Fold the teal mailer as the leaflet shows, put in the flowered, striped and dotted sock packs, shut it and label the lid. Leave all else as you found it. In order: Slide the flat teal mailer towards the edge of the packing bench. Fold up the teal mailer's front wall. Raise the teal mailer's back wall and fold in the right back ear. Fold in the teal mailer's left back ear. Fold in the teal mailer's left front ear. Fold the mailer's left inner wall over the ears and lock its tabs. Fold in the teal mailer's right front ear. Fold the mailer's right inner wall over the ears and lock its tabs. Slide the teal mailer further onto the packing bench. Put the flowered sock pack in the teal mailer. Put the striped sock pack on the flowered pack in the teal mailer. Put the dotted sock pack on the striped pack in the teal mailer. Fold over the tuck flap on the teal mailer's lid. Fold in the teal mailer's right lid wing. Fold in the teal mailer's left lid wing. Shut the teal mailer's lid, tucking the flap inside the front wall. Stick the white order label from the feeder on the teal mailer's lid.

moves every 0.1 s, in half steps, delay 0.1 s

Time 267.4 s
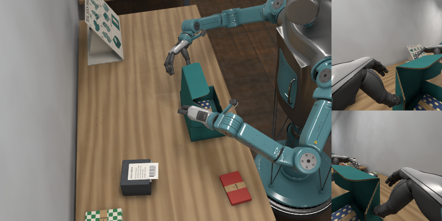C545 R506786595514570430421466449072t514503624i521591625m504590625e568784686 L516786536490570571592534479072t515497624i521409626m504409625e604790474

R543514461499456521500 L527514553493544521500
R544518472499462521500 L532520541493538521500
R548524487496476534500t502500500 L541526526492522532500
R551528500492492547500t502501500 L548528515492508547500
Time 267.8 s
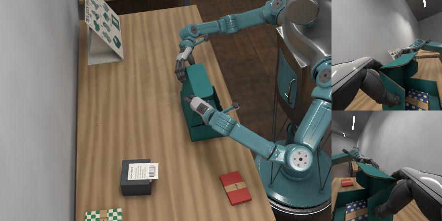C545 R515789588522573435446454430074t514501624i521591625m504590625e569788682 L522789546498573568575546453073t515498624i521409625m504409625e604794478

R552534507490500554500t502502500 L552532510491500556500i501501500
R547536508491500556500 L547536508489500557500t501499500
R542538508498498555500 L542538508483502552500
R535538508504498550500t501502500 L535538505478504546500
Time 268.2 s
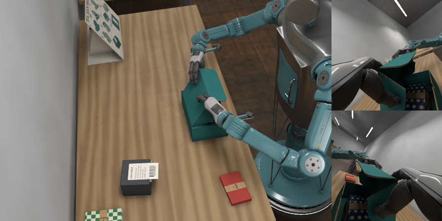C545 R524796589495572431469433433074t515502624i521592625m504590625e583797688 L531796548471572563552567447074t515498624i521408625m504409625e620802478

R522524505506498533500i501498501 L524524504482504529500i501502500
R508510501t501503500
L500502500498500501500t501498500
Li500502500
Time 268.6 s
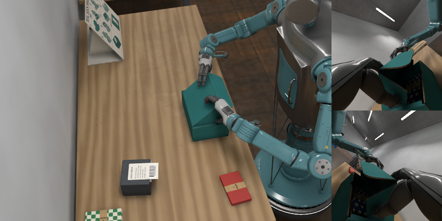C545 R527800590481571433483430430074t516502624i521592626m504590625e587798689 L535799548459572556539570440074t515498624i521409625m504409625e624803478

Rt500503501i500497500 L500502500
L497496500492504496500t500501500i500499500m500497500
Rt500504501i500497500 L493480498477510487500t500502500i500498500
L493466498462510471500m500497500
